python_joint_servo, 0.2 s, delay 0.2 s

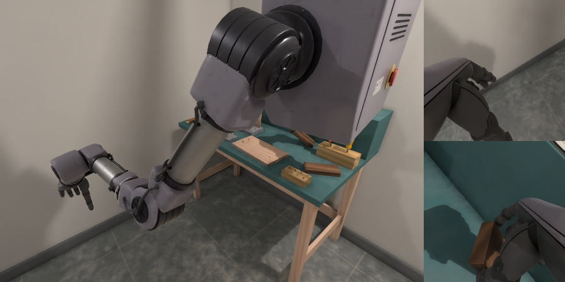R joints -5 42 70 5 -57 81, 359 -693 92, 1 -1 -100, 23 -97 1, 44, tips 14 6 124, 24 86 126, 5 44 63, -12 42 56, -28 40 51. L joints 21 20 75 22 -60 -6, 592 425 148, 0 0 -100, -100 0 0, 96, tips 15 12 123, 26 -105 124, 5 -106 125, -16 -106 122, -40 -102 103. Torso joints 608. Base. Camera -154 489 669, 65 -60 -47, -70 -72 -4
right.servo_j([-0.087, 0.731, 1.216, 0.087, -1.001, 1.409])
right.gripper.move(0.044)
right.move_thumb(0.014, 0.006, 0.124)
right.move_index(0.024, 0.086, 0.126)
right.move_middle(0.005, 0.044, 0.063)
right.move_ring(-0.012, 0.042, 0.056)
right.move_little(-0.028, 0.040, 0.051)
left.servo_j([0.370, 0.347, 1.304, 0.389, -1.046, -0.104])
left.gripper.move(0.096)
left.move_thumb(0.015, 0.012, 0.123)
left.move_index(0.026, -0.105, 0.124)
left.move_middle(0.005, -0.106, 0.125)
left.move_ring(-0.016, -0.106, 0.122)
left.move_little(-0.040, -0.102, 0.103)
torso.move(0.608)
base.move(0.000, 0.000, 0.000)

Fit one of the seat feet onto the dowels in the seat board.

right.servo_j([-0.216, 0.909, 1.460, 0.247, -1.146, 1.491])
right.gripper.move(0.029)
right.move_thumb(0.016, 0.016, 0.124)
right.move_index(0.023, 0.077, 0.125)
right.move_middle(0.005, 0.045, 0.063)
right.move_little(-0.027, 0.040, 0.051)
left.servo_j([0.370, 0.346, 1.304, 0.387, -1.045, -0.104])
